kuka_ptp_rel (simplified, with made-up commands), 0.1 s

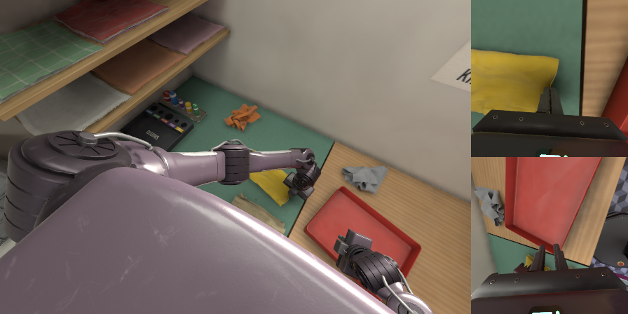R joints -27 34 -12 122 -27 -58 -41, 365 -202 161, 42 7 -91, -89 -17 -42, 17. L joints 43 -6 -62 28 -51 -46 -94, 489 -2 23, 1 3 -100, -16 -99 -4, 2. Torso joints 939. Base. Head 35 59. Camera 110 37 834, 42 29 -86, 57 -82 0

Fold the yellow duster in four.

L: PTP_REL {A1 -0.12, A2 0.33, A3 -0.22, A4 0.62, A5 -0.02, A6 -0.18, A7 0.30}
L: GRIP(41.9)
